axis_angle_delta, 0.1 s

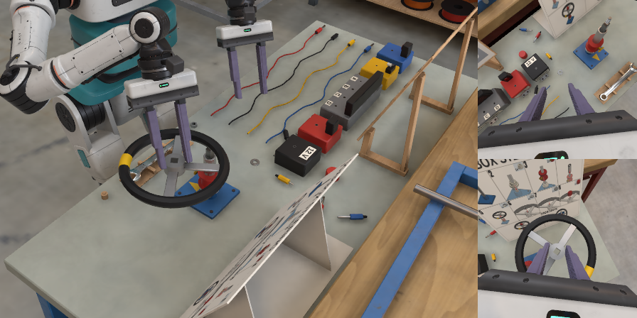R 589 -300 235, 39 -17 -91, -39 -92 0, 41. L 473 51 160, 38 -19 -91, -44 -90 0, 56. Base. Camera 1226 -820 997, -49 54 -68, 72 69 3

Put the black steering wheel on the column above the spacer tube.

right position: -1.2 4.1 0.2; rotation: 0.02 0.03 -1.00 8.5; gripper: 3.1
left position: 0.0 0.0 0.0
